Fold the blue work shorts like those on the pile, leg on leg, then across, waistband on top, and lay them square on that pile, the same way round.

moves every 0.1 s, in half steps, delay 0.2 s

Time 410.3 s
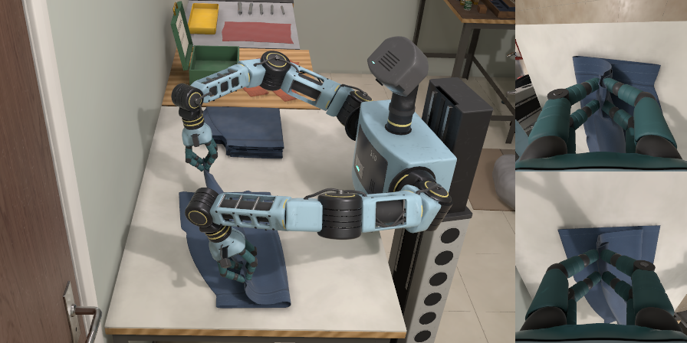C534 R468749613519598501598481505000t518491629i519507628m481508629r481493629e518693659 L500758512545589503411545495000t519509628i519493629m481491629r481507628e549695492

R486550499500500498500 L492528501499500494500
R490544500 L494524501501500496500
R494528501 L498514500m500538470
R498514500
R502504500
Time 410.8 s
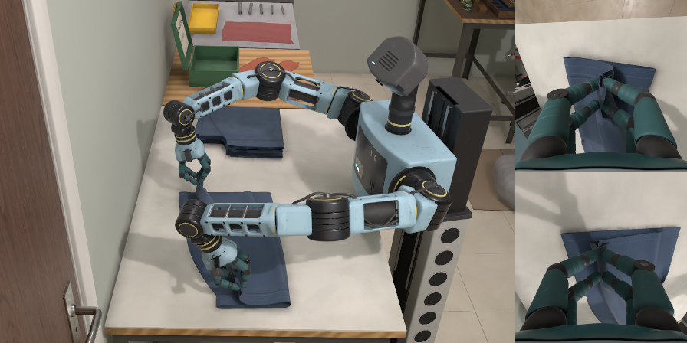C534 R464759612521598501598479505000t518491629i519507628m481508629r481493629e516698655 L498763512550587503413550495000t519509628i519493629m481491629r481506628e546701498

hold
L502500500
hold
hold
hold
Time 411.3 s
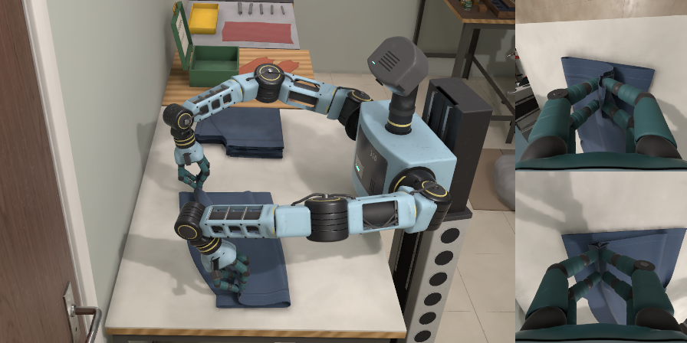C534 R464760613521598501598479505000t518491629i519507628m481508629r481493629e516699655 L498764512549587503413550495000t519509628i519493629m481491629r481506628e546701498

hold
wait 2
R513486504500500502500 L508494501499500504500
R525474507499500504500 L516488503499500508500
R541456507499500506500 L524480502498502512500
R555444508499500506500e524462547 L532474502499500514500
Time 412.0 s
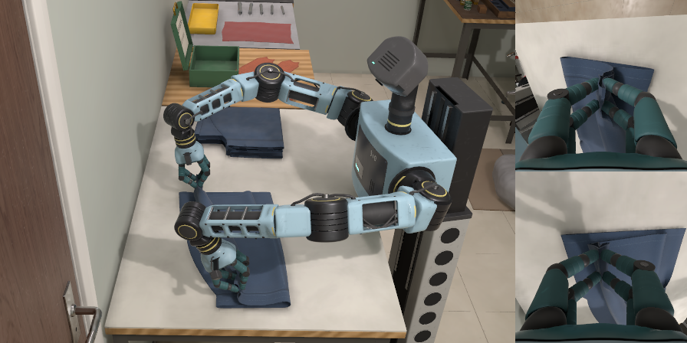C534 R466758613519598501598481505000t518491629i519507628m481508629r481493629e517697658 L499763512547588502412547495000t519509628i519493629m481491629r481506628e547700496

R564436505499500506500 L534470502499500516500
R566434504499500506500 L536468502501500516500
R568434504501500504500 L536468502501500516500
R568434504501500504500 L535468500501500516500
R568432504501500504500 L535468500499500516500
